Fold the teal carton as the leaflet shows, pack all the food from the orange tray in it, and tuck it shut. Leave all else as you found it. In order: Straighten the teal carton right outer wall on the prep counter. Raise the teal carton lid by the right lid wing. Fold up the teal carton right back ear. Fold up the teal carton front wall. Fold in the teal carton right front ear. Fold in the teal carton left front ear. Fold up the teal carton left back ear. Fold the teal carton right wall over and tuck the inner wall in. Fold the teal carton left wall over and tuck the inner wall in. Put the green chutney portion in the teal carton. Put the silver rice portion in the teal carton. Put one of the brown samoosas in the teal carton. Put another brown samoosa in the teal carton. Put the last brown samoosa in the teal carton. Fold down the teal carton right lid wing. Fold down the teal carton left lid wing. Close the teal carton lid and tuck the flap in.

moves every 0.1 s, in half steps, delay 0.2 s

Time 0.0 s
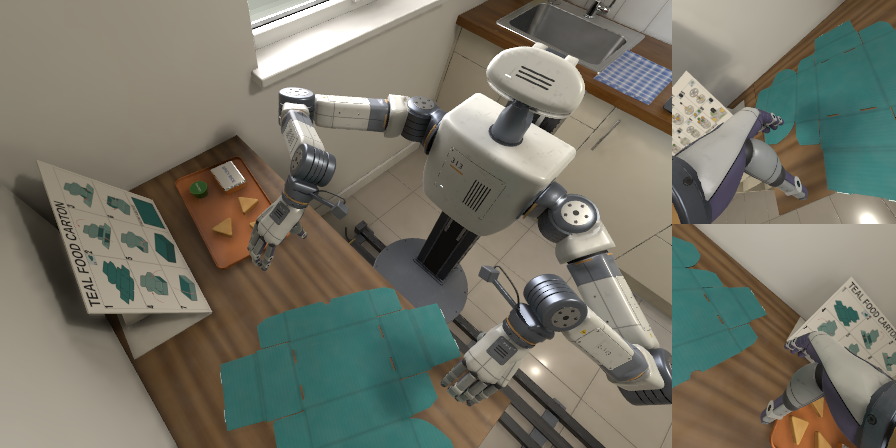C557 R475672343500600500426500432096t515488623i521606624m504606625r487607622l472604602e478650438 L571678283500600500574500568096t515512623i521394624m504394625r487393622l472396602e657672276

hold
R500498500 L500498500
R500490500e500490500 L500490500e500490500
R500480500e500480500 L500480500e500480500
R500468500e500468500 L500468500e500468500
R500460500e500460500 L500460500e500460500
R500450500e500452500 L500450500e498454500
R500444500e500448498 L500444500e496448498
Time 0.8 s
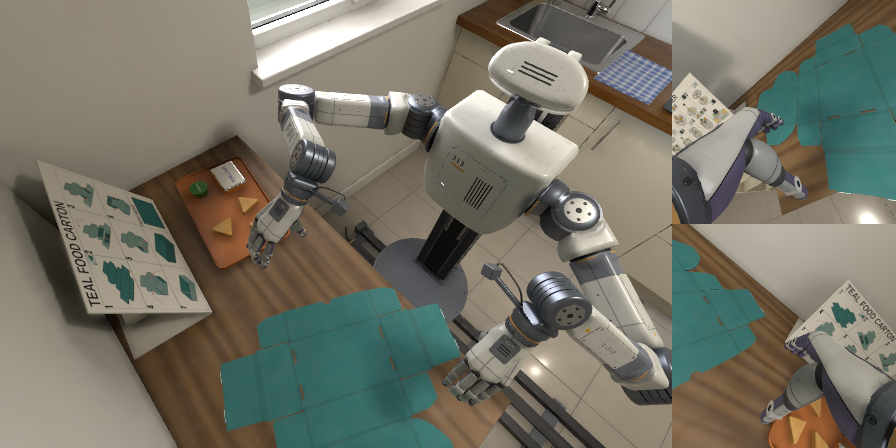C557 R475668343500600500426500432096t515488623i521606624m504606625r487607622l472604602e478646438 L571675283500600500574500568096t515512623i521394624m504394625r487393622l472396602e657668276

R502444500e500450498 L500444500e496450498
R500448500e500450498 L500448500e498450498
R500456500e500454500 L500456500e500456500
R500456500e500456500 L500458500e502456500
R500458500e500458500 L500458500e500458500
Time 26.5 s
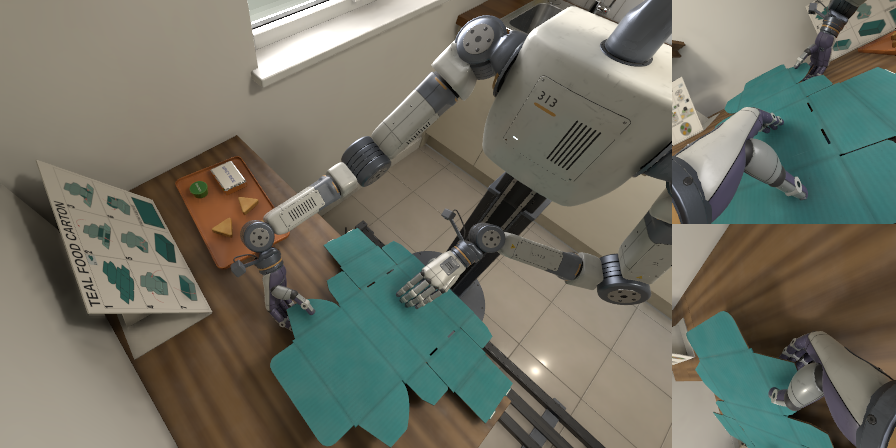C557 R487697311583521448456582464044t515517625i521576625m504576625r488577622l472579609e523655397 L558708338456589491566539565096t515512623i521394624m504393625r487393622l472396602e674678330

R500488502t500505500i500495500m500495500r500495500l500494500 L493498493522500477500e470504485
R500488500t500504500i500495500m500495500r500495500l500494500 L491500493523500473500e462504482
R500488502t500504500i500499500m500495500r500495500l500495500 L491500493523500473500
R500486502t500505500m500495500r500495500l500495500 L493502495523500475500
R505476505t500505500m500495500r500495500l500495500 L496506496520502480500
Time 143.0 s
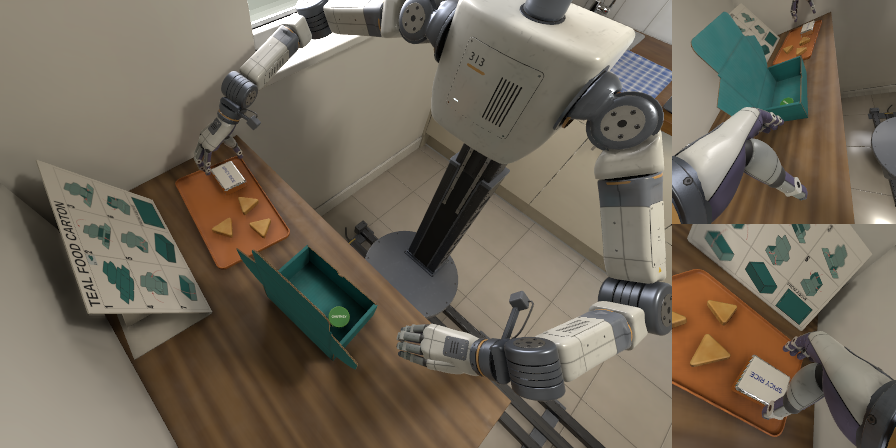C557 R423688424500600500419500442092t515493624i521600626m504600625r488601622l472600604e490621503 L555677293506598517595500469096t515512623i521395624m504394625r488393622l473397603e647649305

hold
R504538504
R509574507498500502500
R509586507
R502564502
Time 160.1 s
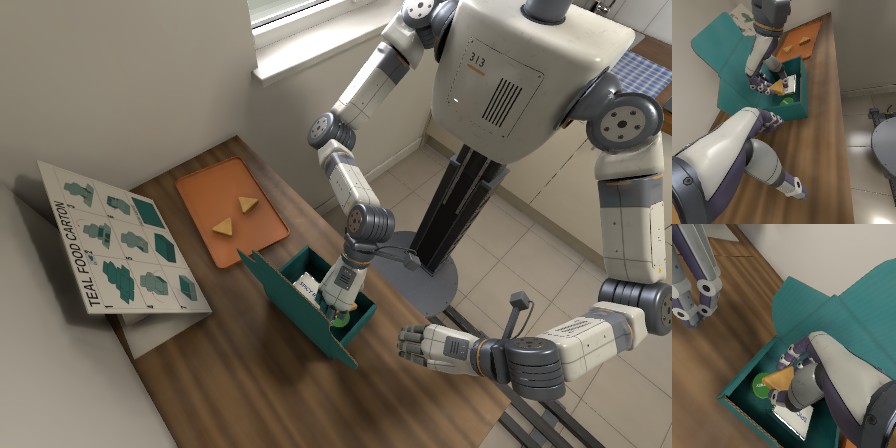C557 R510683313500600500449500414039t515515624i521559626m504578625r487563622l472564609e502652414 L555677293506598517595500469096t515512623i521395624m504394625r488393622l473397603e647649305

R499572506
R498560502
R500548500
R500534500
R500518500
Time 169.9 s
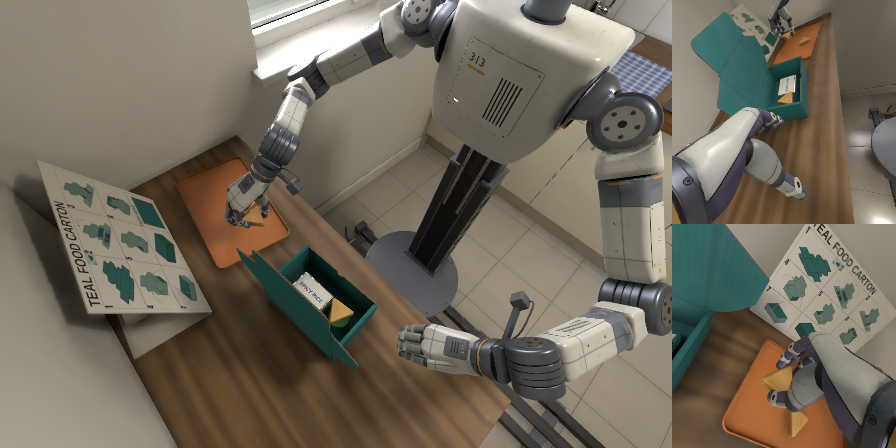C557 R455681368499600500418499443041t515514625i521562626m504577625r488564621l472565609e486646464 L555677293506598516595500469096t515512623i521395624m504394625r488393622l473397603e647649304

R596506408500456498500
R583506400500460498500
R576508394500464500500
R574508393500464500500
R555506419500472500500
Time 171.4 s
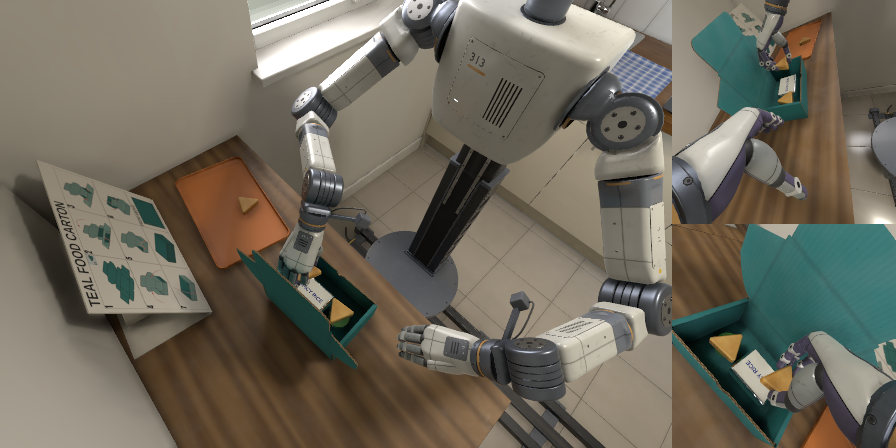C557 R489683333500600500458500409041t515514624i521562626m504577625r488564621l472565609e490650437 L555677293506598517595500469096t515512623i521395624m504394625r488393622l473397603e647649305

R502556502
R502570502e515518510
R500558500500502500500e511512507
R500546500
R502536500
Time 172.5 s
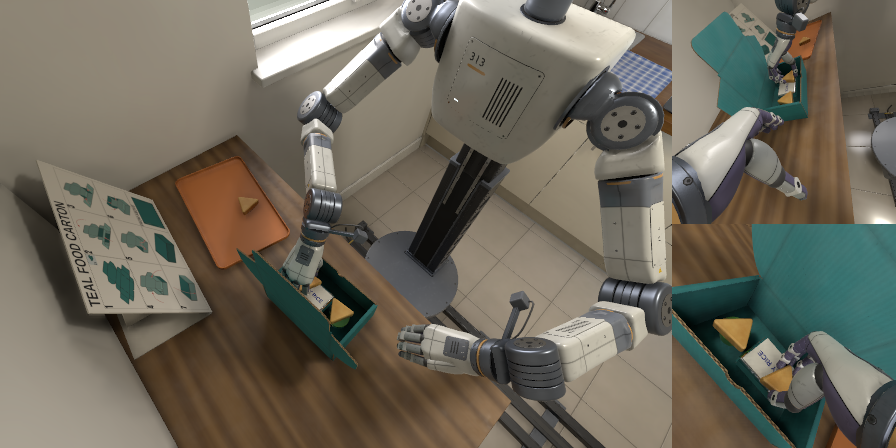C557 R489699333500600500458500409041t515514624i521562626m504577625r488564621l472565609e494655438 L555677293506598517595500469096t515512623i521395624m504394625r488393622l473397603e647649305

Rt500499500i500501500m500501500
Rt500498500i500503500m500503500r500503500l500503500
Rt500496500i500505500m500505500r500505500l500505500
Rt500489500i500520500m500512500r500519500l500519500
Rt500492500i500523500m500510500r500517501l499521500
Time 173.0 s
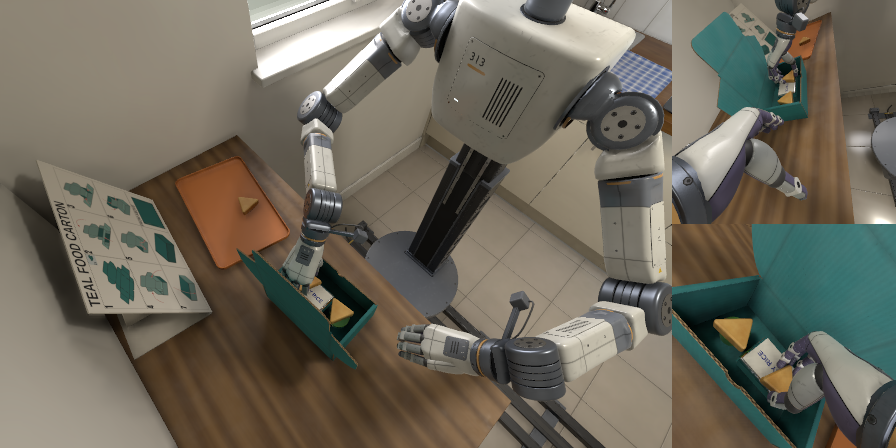C557 R489699333500600500458500409045t515512624i521564626m504579626r488565621l472567609e494655438 L555677293506598516595500469096t515512623i521395624m504394625r488393622l473397603e647649305

Rt500498500m500504500r500514500l500516499
Rr500508500
R500498500
R500496500t500501500
R500478500
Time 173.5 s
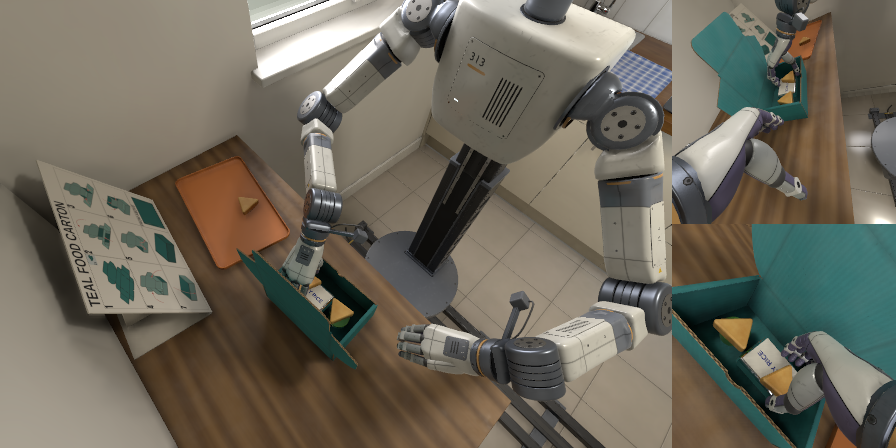C557 R489699333500600500458500409068t515505625i521587626m503588626r488585622l472589609e494655438 L555677293506598516595500469096t515512623i521395624m504394625r488393622l473397603e647649305

R500454500
R492428515500498500500
R481416541500496500500
R458430571500494500500
R439458596500490500500
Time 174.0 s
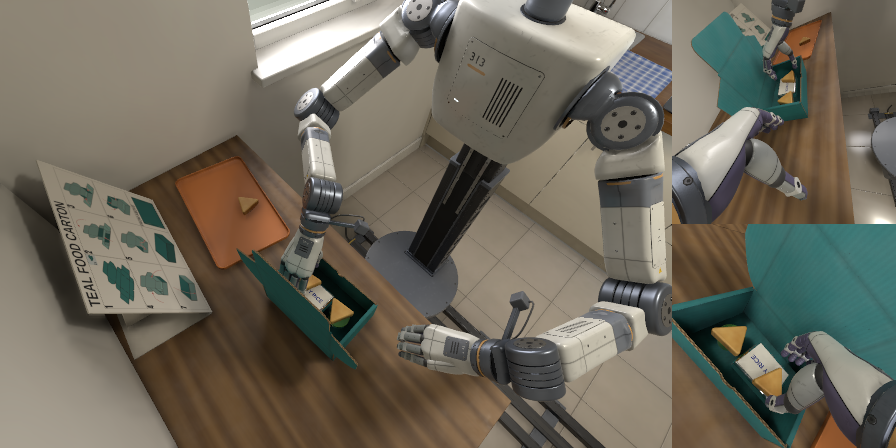C557 R488689335500600500458500409067t515506625i521588626m503588626r488587622l472590609e492652439 L555677293506598517595500469096t515512623i521395624m504394625r488393622l473397603e647649305

R424484608500488498500
R419496612500486498500
R418500608500486500500e481448613
R416504609502486500500
R416508607502486500500
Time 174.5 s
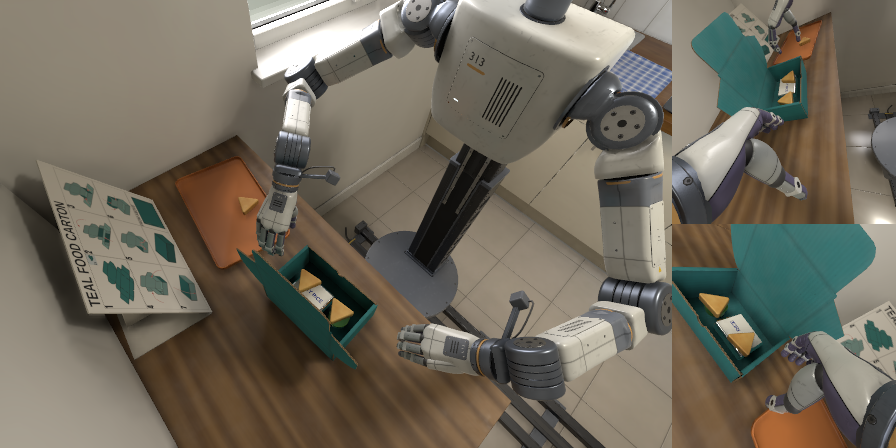C557 R473681359500600500467500406067t515506625i521588626m503588626r488588622l472590609e484644461 L555677293506598517595500469096t515512623i521395624m504394625r488393622l473397603e647649305

R414510605500484500500
R414512605500484500500
R414512605500486500500
R426528591500488500500
R442548571500490500500
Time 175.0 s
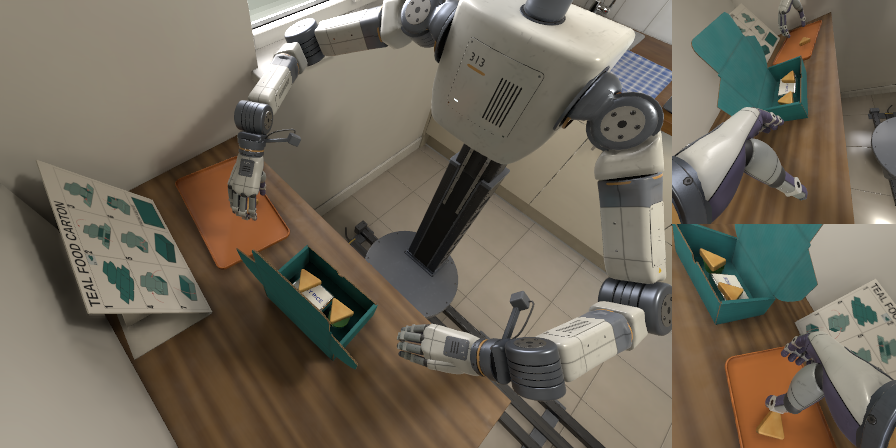C557 R452683385500600500479500402067t515506625i521588626m503588626r488588622l472590609e483631485 L555677293506598517595500469096t515512623i521395624m504394625r488393622l473397603e647649305

R465548542502492500500
R484526518
hold
hold
hold
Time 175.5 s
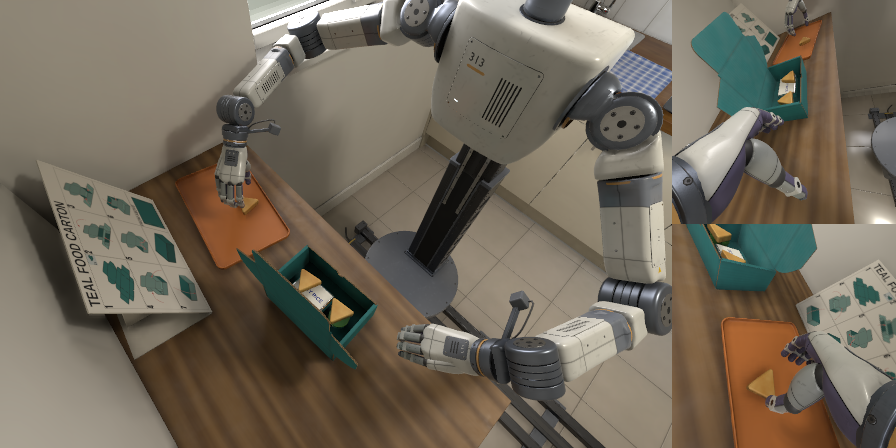C557 R441691398500600500486500401067t515506625i521588626m503588626r488588622l472590609e485628490 L555677293506598517595500469096t515512623i521395624m504394625r488393622l473397603e647649305

hold
hold
R502536504500496500500
R507570505500494500500
R507584505500494500500
R502564502
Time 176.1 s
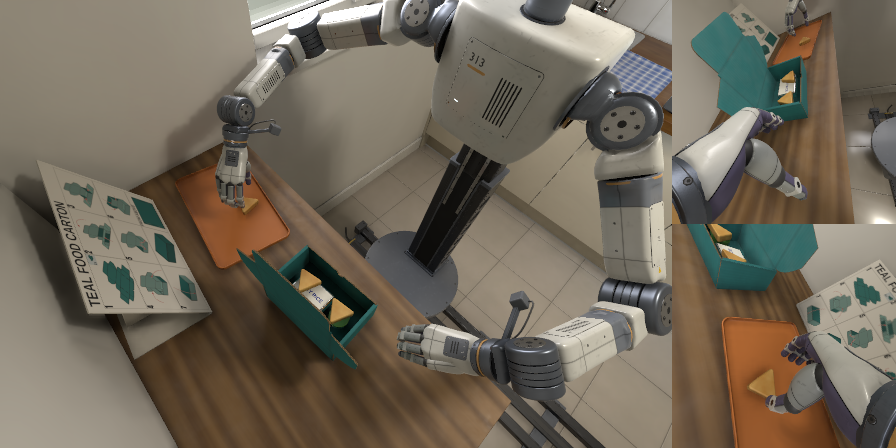C557 R441692398500600500486500401067t515506625i521588626m503588626r488588622l472590609e485629490 L555677293506598516595500469096t515512623i521395624m504394625r488393622l473397603e647649305

R500536500
hold
hold
hold
Rt500502500i500499500m501497500r500498500l500498500
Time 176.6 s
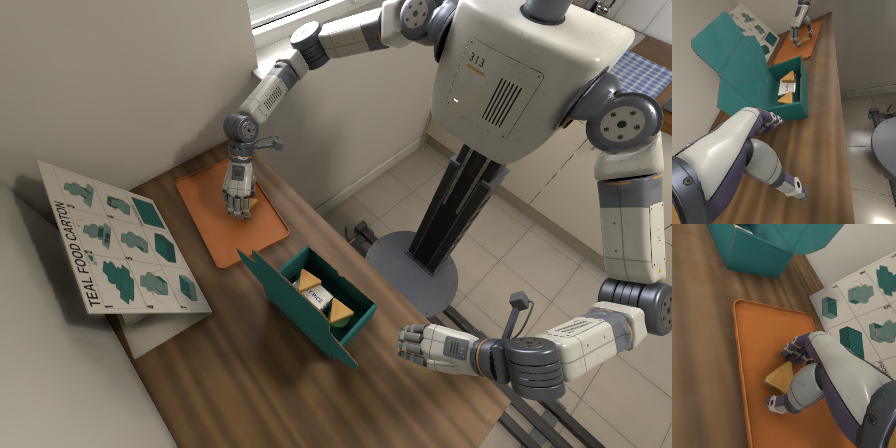C557 R442706399500600500489500401067t515506625i521588626m503588626r488588622l472590609e487635488 L555677293506598516595500469096t515512623i521395624m504394625r488393622l473397603e647649305

Rt500505500i500496500m501495500r500495500l500494500
Rm500495500l500494500
Rt500504500i500496500m500495500r500495500l500495500
Rt500504500i500496500m500494500r500495500l500494500
Rt500504500i500495500m500494500r500495500l500494500
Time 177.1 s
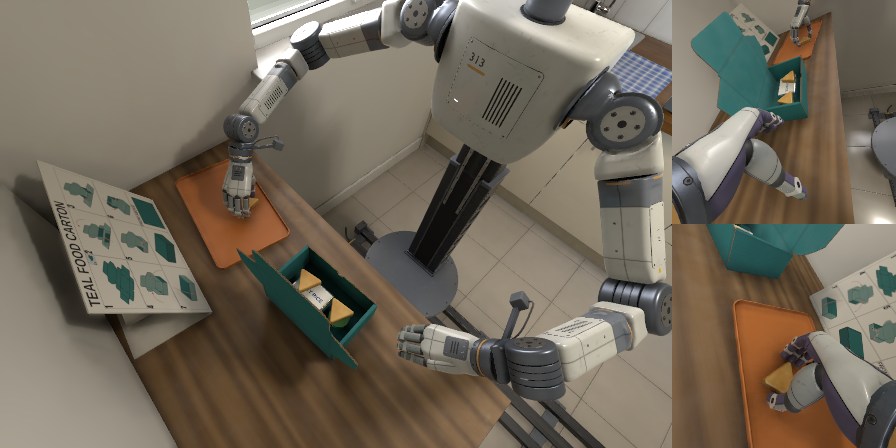C557 R442705399500600500489500401059t515510625i521584626m504583626r488583622l472583609e487635488 L555677293506598516595500469096t515512623i521395624m504394625r488393622l473397603e647649305

Rt500504500i500495500m500494500r500495500l500495500
Rt500499500i500495500m500500499r500495500l500494500
Ri500495500r500495500l500494500
Ri500494500r500495500l500495500
Ri500494500r500495500l500495500
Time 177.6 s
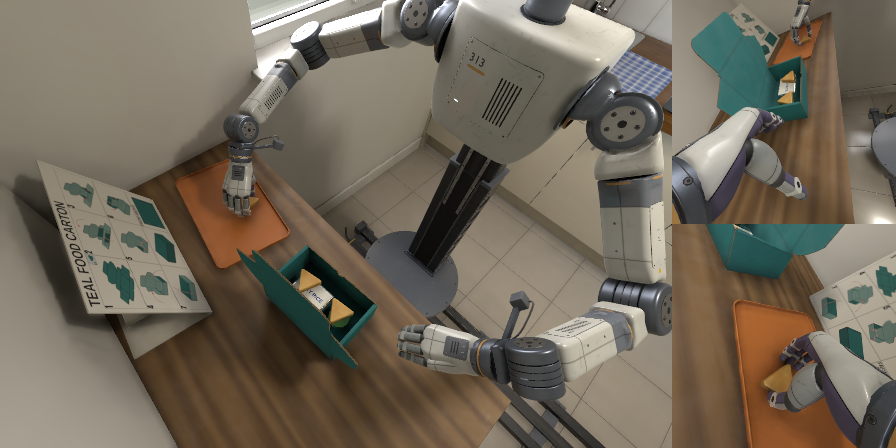C557 R442705399500600500489500401052t515511625i521577626m504579626r488575622l472574609e487635488 L555677293506598516595500469096t515512623i521395624m504394625r488393622l473397603e647649305

Ri500494500r499495500l500495500
Ri500494500r499495500l501495500
Ri500494500r500494500l501495500
Ri500494500r500494500l500495500
Ri500494500r500494500l500495500
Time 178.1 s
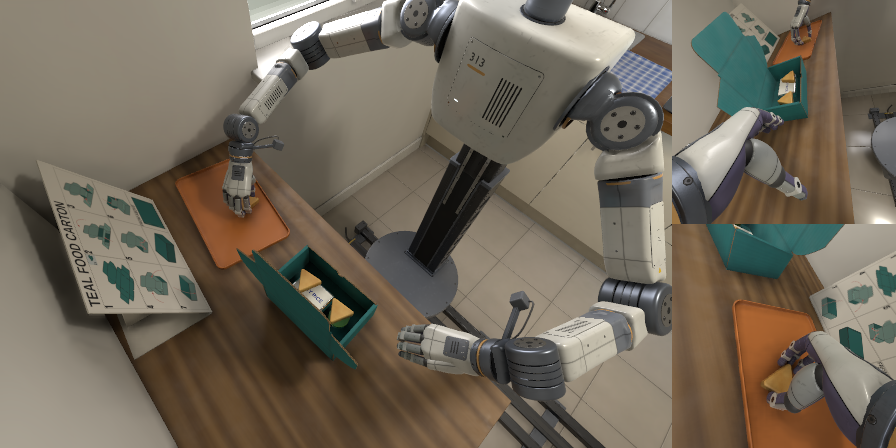C557 R442705399500600500489500401048t515511625i521567626m504579625r487567622l472566609e487635488 L555677293506598516595500469096t515512623i521395624m504394625r488393622l473397603e647649305

Ri500494500r500494500l500495500
Ri500493499r500494500l500495500
Ri500493499r500494500l500495500
Rt500508499i500498499r500505500l500507500
Rt500514499i500498499m500498500r500507499
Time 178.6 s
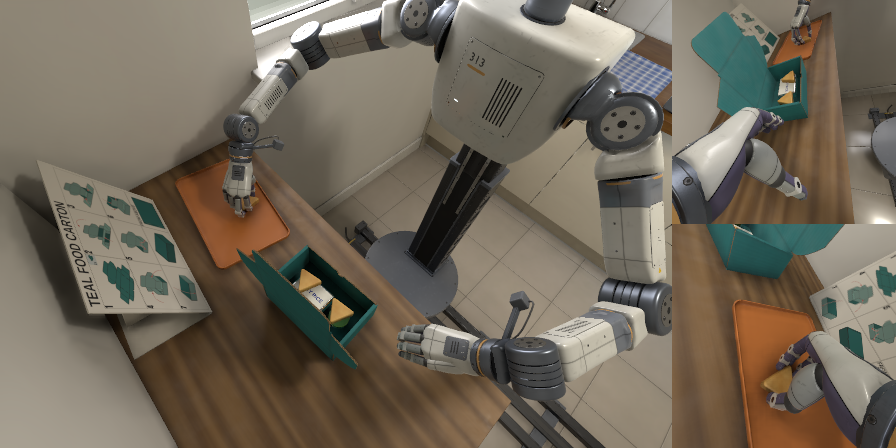C557 R442705399500600500489500401045t515509625i521559626m504579625r487558622l472558609e487635488 L555677293506598516595500469096t515512623i521395624m504394625r488393622l473397603e647649305

Ri500499499
Rt500508500i500495499m500497500r501499499l500501500
Rt500506500r501497500
hold
Ri499496499
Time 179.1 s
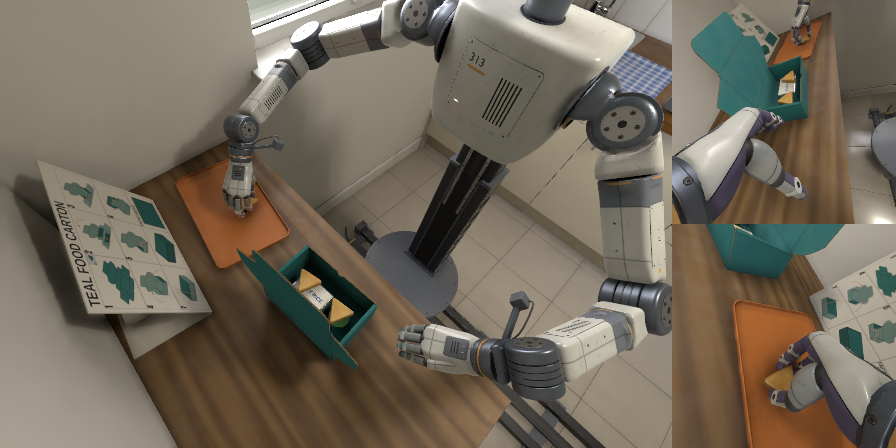C557 R442705399500600500489500401040t515515624i522559626m504579625r487563621l472565609e487635488 L555677293506598516595500469096t515512623i521395624m504394625r488393622l473397603e647649305

hold
R500488500
R500466500
R500432498
R504402496500502500500
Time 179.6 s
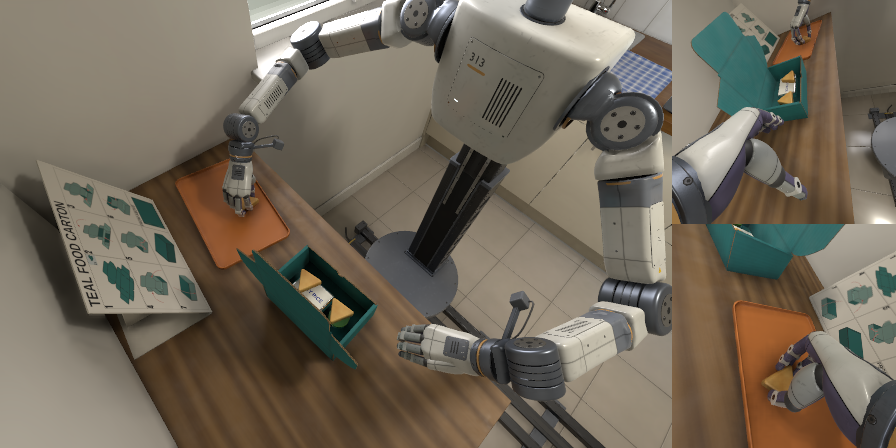C557 R443704399500600500489500401040t515514625i521558626m504578625r488562622l472564609e487634488 L555677293506598516595500469096t515512623i521395624m504394625r488393622l473397603e647649305

R521396473500508498500
R547416440500518498500
R572448409500528498500
R584474391500534500500t501508499
R589488383500536500500i500495498
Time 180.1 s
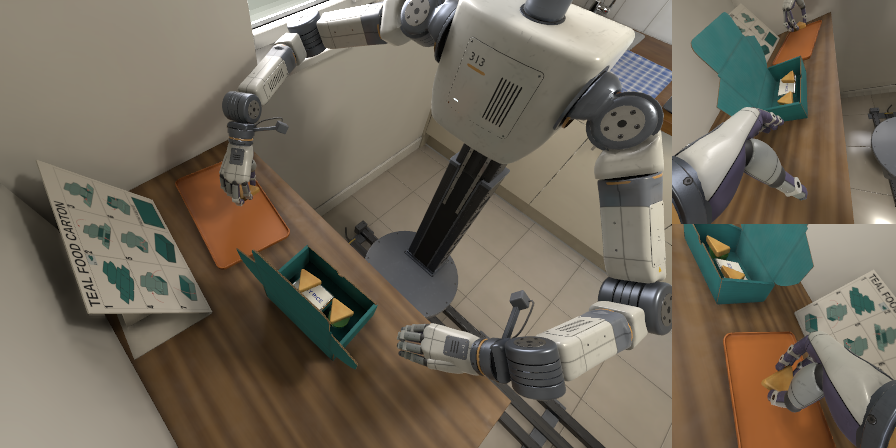C557 R446685394500600500483500401040t515514625i521558626m504578625r488562622l472564609e485628490 L555677293506598516595500469096t515512623i521395624m504394625r488393622l473397603e647649305

R589494383500536500500t501509499m500497499e497560404
R585496385498532500500
R584498390498528500500
R580502392500526500500
R580504390500524500500
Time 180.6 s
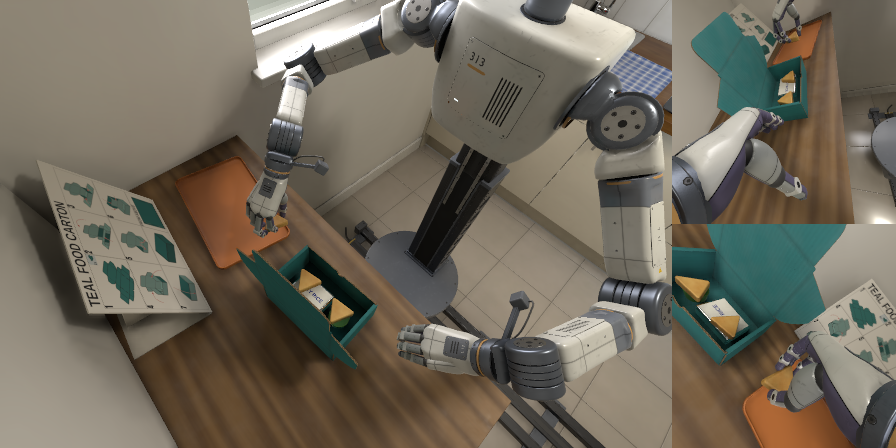C557 R467681366500600500456500410039t516514625i522558626m504578625r488562622l472564609e483640471 L555677293506598516595500469096t515512623i521395624m504394625r488393622l473397603e647649305

R576506392500520500500
R578508392500518500500t500508499i499496499m500498500
R578508394500518500500t500507499e544518376
R578506394500520500500e550510377
R561504416500516500500e543502404
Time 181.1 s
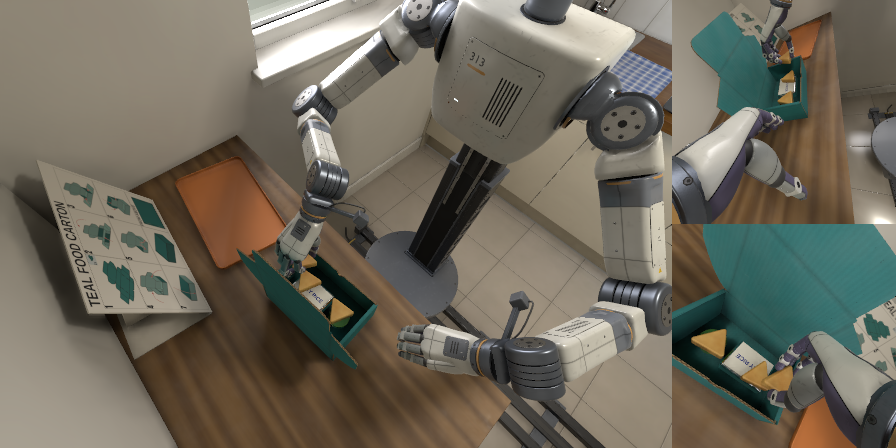C557 R486682339500600500440500420039t516514625i521558626m504578625r488561622l472564609e490651440 L555677293506598516595500469096t515512623i521395624m504394625r488393622l473397603e647649305

R533502454t499507500i500496499
hold
hold
R498500504498500500500
hold
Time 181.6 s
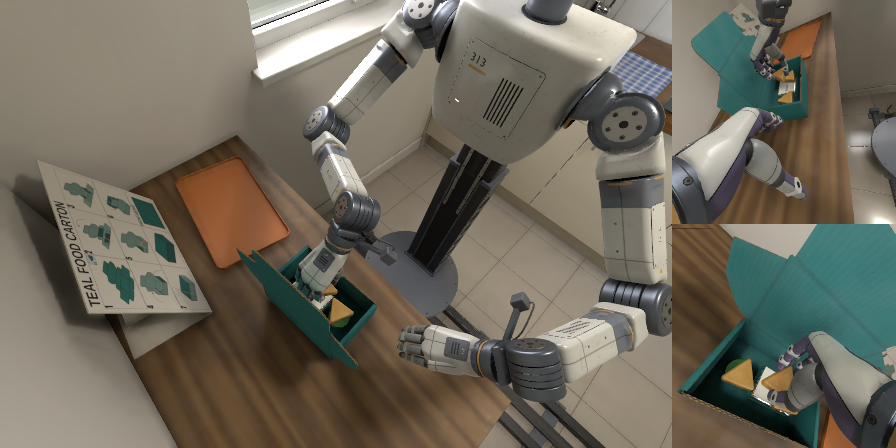C557 R498683323500600500432501427040t516514625i521558626m504578625r488561622l472564609e498652421 L555677293506598517595500469096t515512623i521395624m504394625r488393622l473397603e647649305

hold
hold
hold
hold
hold
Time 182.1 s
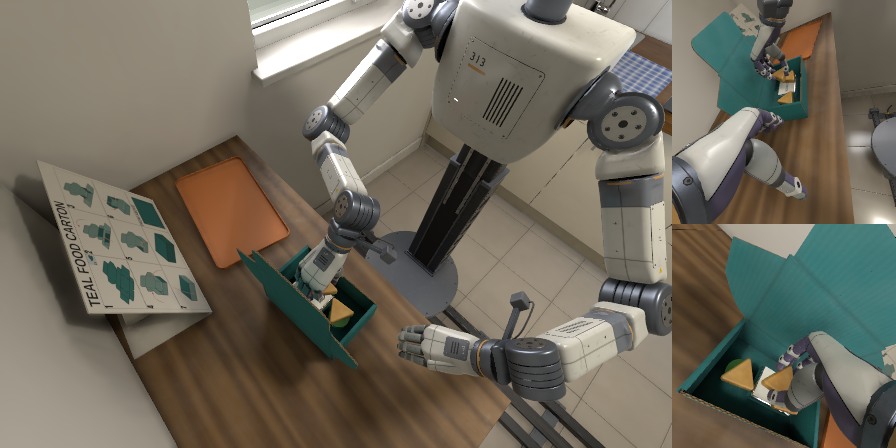C557 R498683323500600500432500427040t515514625i522558626m504578625r488561622l472564609e498652421 L555677293506598517595500469096t515512623i521395624m504394625r488393622l473397603e647649305

hold
hold
hold
R498500500
hold
hold
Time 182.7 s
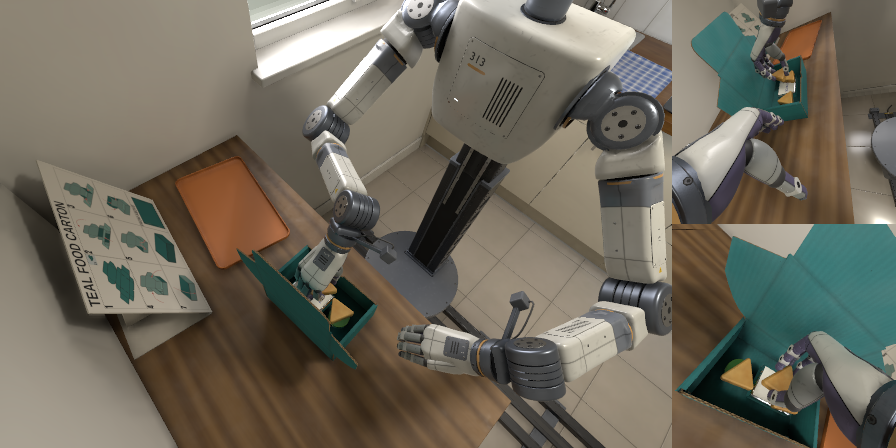C557 R498683323500600500432500427040t515514625i522558626m504578625r488561622l472564609e498652421 L555677293506598517595500469096t515512623i521395624m504394625r488393622l473397603e647649305

R493526493
R486550486
R488566487500498500500
R495560493
R500550500t500507499
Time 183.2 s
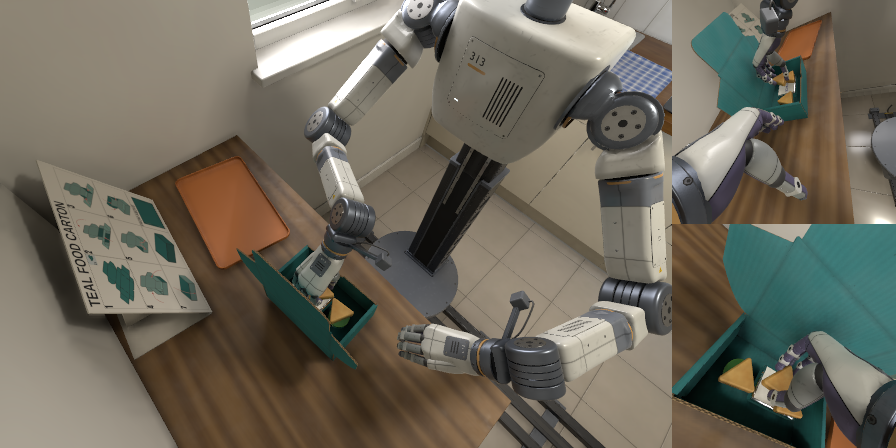C557 R496689321500600500432500427040t515514625i522558626m504578625r488561622l472564609e499653421 L555677293506598516595500469096t515512623i521395624m504394625r488393622l473397603e647649305

R500538502
R500520502
R500508500
hold
hold
